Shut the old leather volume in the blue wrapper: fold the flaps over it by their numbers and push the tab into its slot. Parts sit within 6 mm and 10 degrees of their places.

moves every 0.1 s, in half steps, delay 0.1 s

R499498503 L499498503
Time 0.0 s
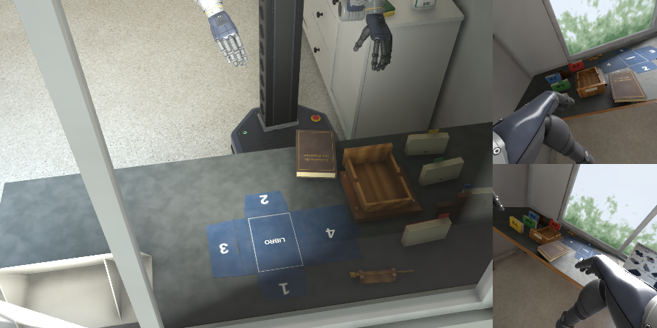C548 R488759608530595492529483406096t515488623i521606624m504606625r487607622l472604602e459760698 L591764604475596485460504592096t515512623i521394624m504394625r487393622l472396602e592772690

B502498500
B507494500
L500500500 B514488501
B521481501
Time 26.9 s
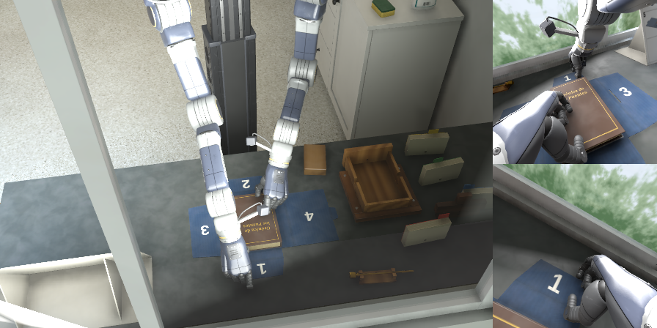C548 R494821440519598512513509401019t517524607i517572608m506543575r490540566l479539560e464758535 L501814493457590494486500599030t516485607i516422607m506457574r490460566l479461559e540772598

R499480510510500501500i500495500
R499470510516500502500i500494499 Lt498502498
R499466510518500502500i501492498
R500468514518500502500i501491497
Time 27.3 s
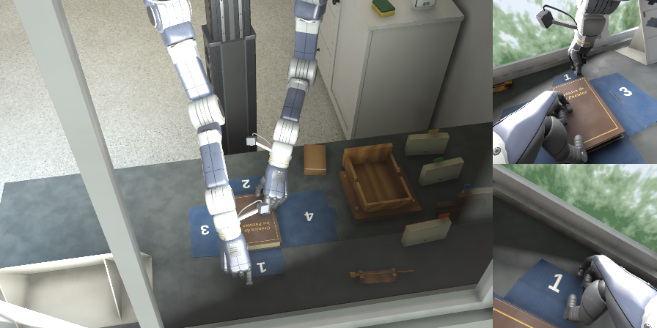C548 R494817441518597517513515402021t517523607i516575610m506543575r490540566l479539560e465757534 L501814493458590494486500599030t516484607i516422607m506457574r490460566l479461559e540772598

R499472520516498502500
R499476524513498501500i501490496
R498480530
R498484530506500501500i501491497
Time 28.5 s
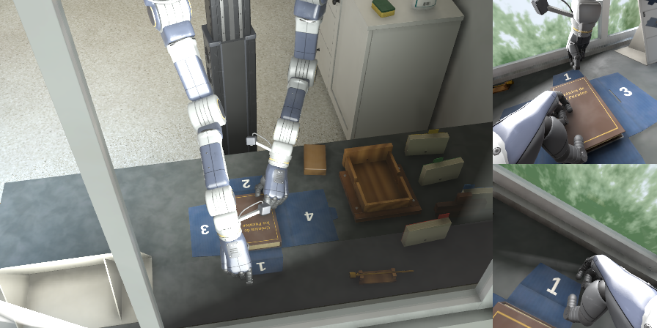C548 R494815439517596524513521403018t517524607i517570608m506543575r490540566l479539560e466753529 L501814493458590494486500599029t516484607i516422607m506457574r490460566l479461559e540772598

R501524497
R500510500497500499500
hold
Lt498502499
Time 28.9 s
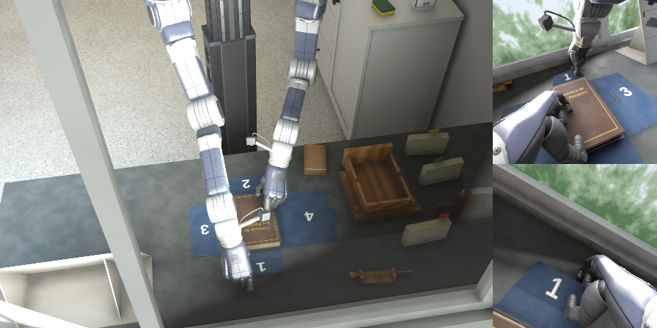C548 R494820438518596520514518403018t517524607i517570608m506543575r490540566l479539560e465753528 L501814493458590494486500599029t516484607i516422607m506457574r490460566l479461559e540772598

hold
hold
R497500507
R496500512500502500500
R495500515
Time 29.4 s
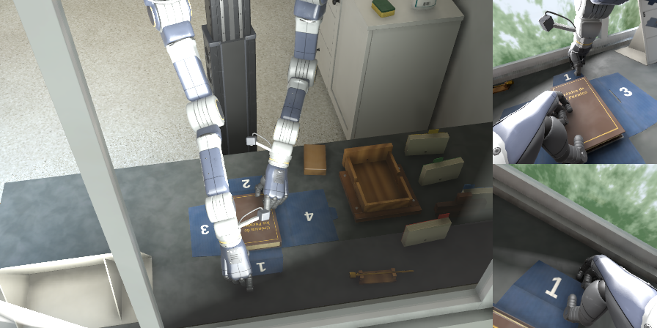C548 R494820439518596520513518402018t517524607i517570608m506543575r490540566l479539560e465753529 L501814493457590494486500599030t516484607i516422607m506457574r490460566l479461559e540772598

R496496512
R498490511 Lt498501498
R499482513
R498478516
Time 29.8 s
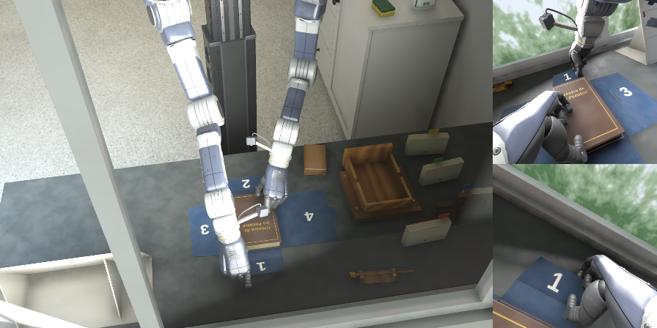C548 R493819441518596519513517402018t517524607i517571608m506543575r490540566l479539560e465756532 L501814493457590494486500599030t516484607i516422607m506457574r490460566l479461559e540772598

R498480516 Lt498501499
R499482517
R499482520500500500500i500498499m500500499
R499480524499500498500
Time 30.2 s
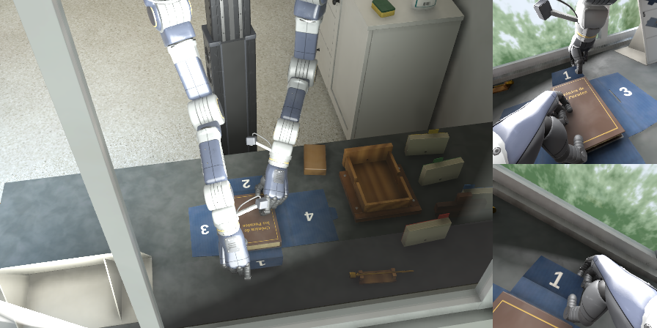C548 R493814444518597519513517402019t517524607i517572608m506544575r490540566l479539560e465758535 L501814493457590494486500599029t516484607i516422607m506457574r490460566l479461559e540772598

R497476528t500499500i501499499
R497476533501500497500
R497474535t499496500i500501499
R498476537
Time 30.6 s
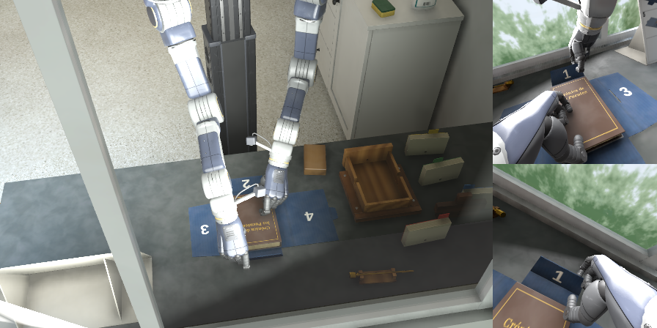C548 R492809449519596518512516402020t517523607i517573608m506543573r490540566l479539560e464761541 L501814493457590494486500599029t516484607i516422607m506457574r490460566l479461559e540772598

R498478537t499496500i499502499m500500501
R496480538499500498500t500497500i500502500
R496482541t500496501i499504500
R494486542i499503500
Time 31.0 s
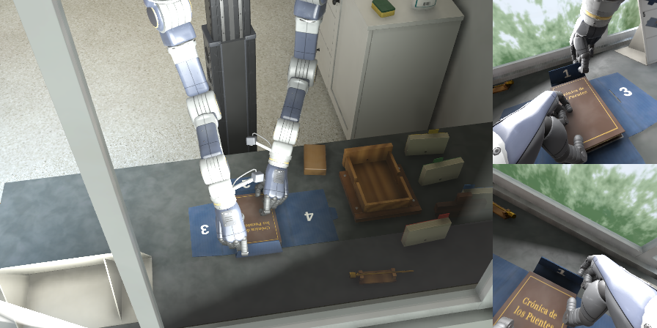C548 R491805458520596518512516402027t516518607i516577607m506543574r490540566l479539560e462765548 L501814493457590494486500599029t516484607i516422607m506457574r490460566l479461559e540772598

R494490542501500497500t499496503i499504503
R494494542t499496504i499503505
R493498540t499496504i499504507 Lt499501499
R492502539501496497500t499497504i499504507
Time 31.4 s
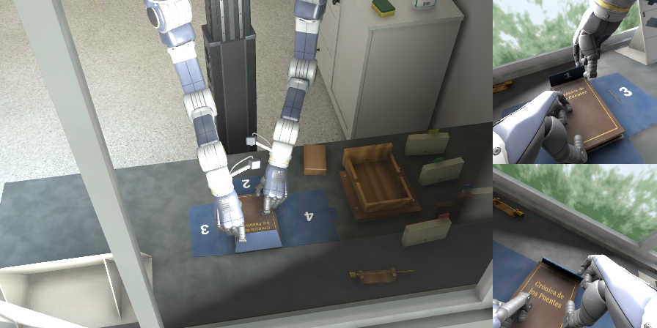C548 R490802467521596518512515402035t515513610i515584612m506543574r490540566l479539560e458768556 L501814493457590494486500599029t516484607i516422607m506457574r490460566l479461559e540772598

R490506535500490493500t500497504i500504507
R486510530500482488500t500496506i501504507
R485514524499476484500t500497505i501502506 L501504504t499500499
R483518518501474480500t500496506i501501505 L499494517498500497500t500497500i500503500m500500499r500500499
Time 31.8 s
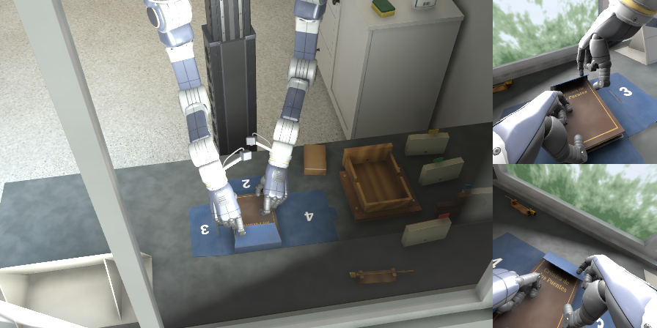C548 R488804474526595519523513404044t515508617i515591621m506543574r490540566l479539560e454771562 L501814493458590494486500599029t516484607i516422607m506457574r490460566l479461559e540772598

R484522515503476479500i501498503 L499480534496500493500t500493499i501507499m500500497r500500497l500500498
R489520509502480484500t500499502i501497502 L497476557494502494500t501487497i502513496l500500497
R493518504503486491500i501495500 L496482579494502494500t501486497i502513496m500500497r500500497
R497516502503488493500i500495500 L498496592494500494500t500503501i500499502m500500502r500500502l500500502
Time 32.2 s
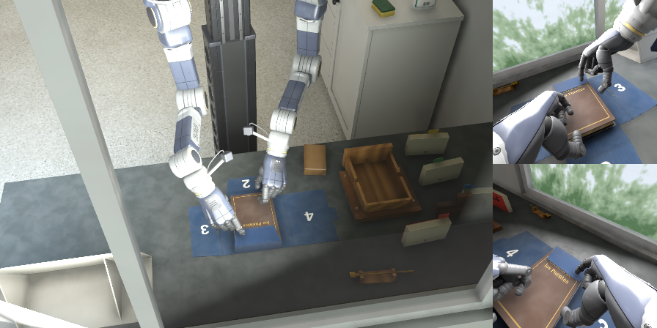C548 R485808476534591525540510409047t515506621i516591625m506543574r490540566l479539560e452771563 L501810502461592492486503599014t516474605i518432605m506457571r490460563l479461557e543772605

R497516502504490495500t499500500i499496499 L497510595495500496500t500506502m500500503r500500503e565486567
Rt500499500i499496499 L499526582497500495500t500507502m500500502r500500502l500500502
R501514504i499496499 L499532560497502495500t500501501i499499501m500500501r500500501
Ri499495499 L498532537495500496500t500499499i500503499
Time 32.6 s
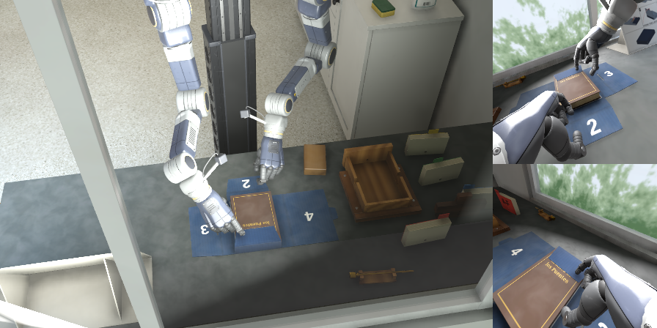C548 R484809475536589527545508411046t515505621i516590623m506543574r490540566l479539560e452770560 L501813521465593488487508599019t516477606i517429608m506457573r490460566l478461559e556769619

L499526520495500496500t501500500i500501500
R498512508 L499516510t500499500
Ri499495500 L499506506
Rt500501500 L499502503
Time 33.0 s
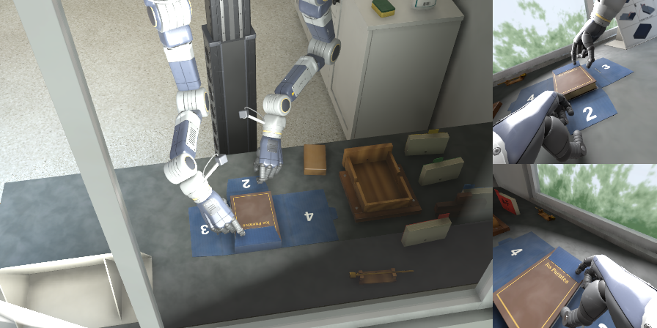C548 R485809475537589527545508411046t515505621i516590622m506543574r490540566l479539560e452770560 L501818525467593486487511599018t517477606i517430608m506457574r490460566l478461559e559768623

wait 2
Ri499494501
hold
L498500501
Ri498493500 L497500499
hold
L500500500
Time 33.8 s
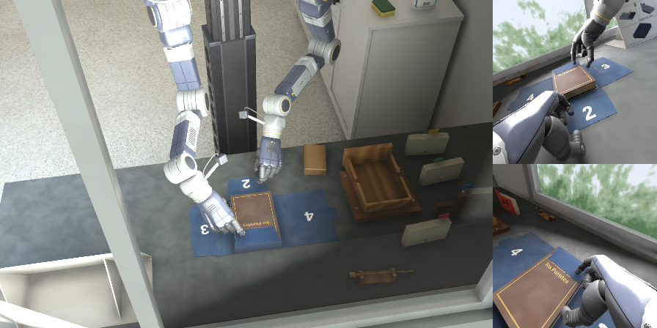C548 R485809475537589527545508411045t515506621i515589622m506543574r490540566l479539560e452770560 L500818525467593486487510599017t517476606i517430608m506457574r490460566l478461559e559768622

Ri499493500
Ri499493500
L499502503
Ri499493500 L499510503
L499514503
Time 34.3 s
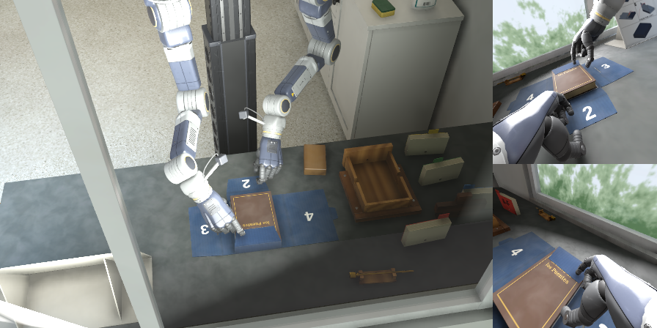C548 R485809475537589527545508411045t515506621i515588622m506543574r490540566l479539560e452770560 L500819525467593486487510599017t517476606i517430608m506457574r490460566l478461559e559768622

Rt499500500 L498514501
Ri499493501 L499510498
L501508494
L502508492t500500501
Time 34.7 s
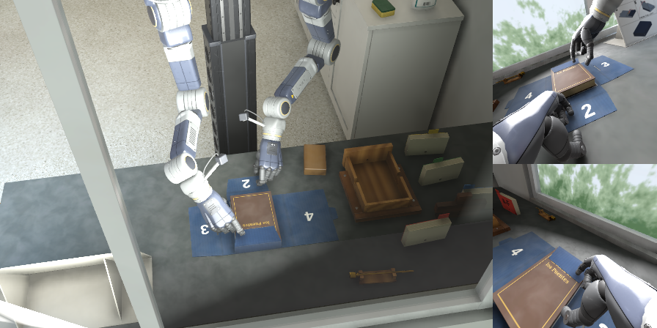C548 R485809475536589527545508411044t514506621i515588622m506543574r490540566l479539560e452770560 L500821525467593486487510599017t517476606i517430608m506457574r490460566l478461559e559768622

Rt500499500 L502506489
L502506489
Ri499494500 L502506492499500498500t499501501
L503502493t499500501
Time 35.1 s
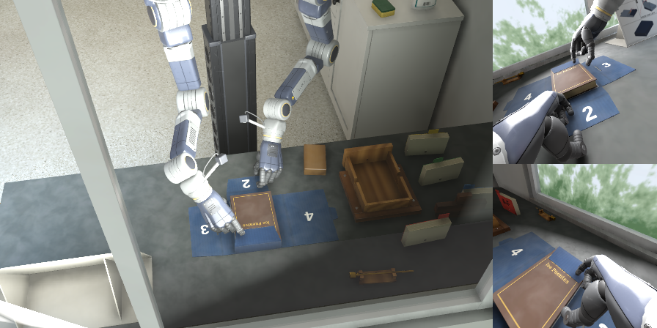C548 R485809475537589527545508411045t514506621i515588622m506543574r490540566l479539560e453770560 L501821523467593486487510599018t518477606i517430608m506457574r490460566l478461559e558769621

L501496494
L501486494493500497500t498499501
L501474494483500496500
Rt499500500 L501466494475498498500
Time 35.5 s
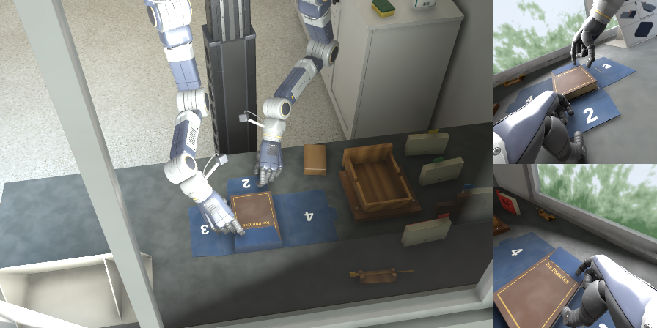C548 R485809475537589527545508411044t514505621i515587622m506543574r490540566l479539560e453770560 L501819522468593483488514598020t517479608i517430608m506457574r490460566l478461559e558769621

Ri500496500 L502464492473498499500t499496498
L501464487475500498500
L502468482479500497500t499495497
L502472477487500499500t499494497
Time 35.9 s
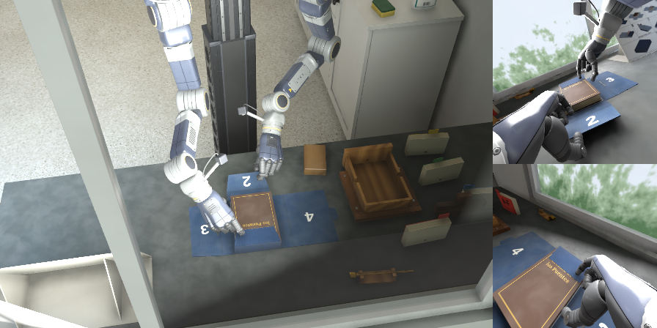C548 R485809476536589527545508411045t513505621i515587622m506543574r490540566l479539560e452770560 L501812520470589467488531594020t517479607i517430608m506457574r490460566l478461559e559767625

L502476475493500500500
L504482483t500495499
Ri499496501 L501488504500500500500
Rt501500500i499497501 L496500524506500501500t501500501
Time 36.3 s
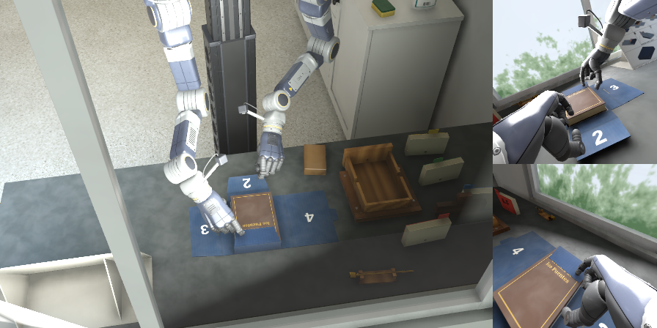C548 R485809475536589527545508411044t513505621i515586622m506543574r490540566l479539560e452770560 L502807517470588463488535593015t516474605i517430608m506457574r490460566l478461559e559767625

Ri499498501 L497518528510500501500t501502501
Ri499499501 L496534524513500501500t501503501
L496542519513500501500
L497542514513500501500
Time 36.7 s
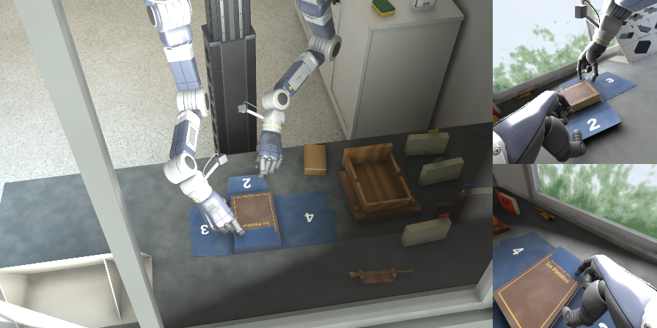C548 R485809475537589527545508411044t514506621i515587622m506543574r490540566l479539560e452770560 L501812522470590470488528595017t517476606i517430608m506457574r490460566l478461559e560767626

Ri499499500 L499542510513500501500e502502489
L499532506511500502500
L499518503
Rt499500500i499500500
